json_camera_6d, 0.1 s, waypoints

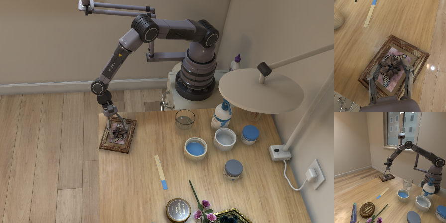R -197 78 1452, 33 89 31, -78 44 -44, 53. Camera 1232, 8 -61 -79
{"arm": {"position": [-0.197, 0.078, 1.452], "rotation": [0.525, 0.100, -0.845, -0.784, 0.442, -0.435], "gripper": 0.053}}

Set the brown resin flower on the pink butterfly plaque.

{"arm": {"position": [-0.197, 0.080, 1.454], "rotation": [0.524, 0.096, -0.846, -0.781, 0.450, -0.433], "gripper": 0.068}}
